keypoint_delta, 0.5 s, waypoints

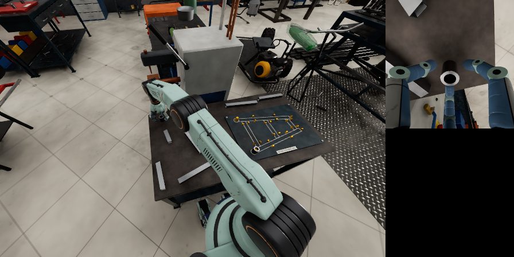R -212 679 548, 0 100 0, -84 0 55, 54, tips 0 -35 146, 31 18 147, -30 17 146. Base. Camera 1510, 0 83 56, 100 0 0

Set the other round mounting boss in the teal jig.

R500499500479501514520500487t500513500i489494500m510495500
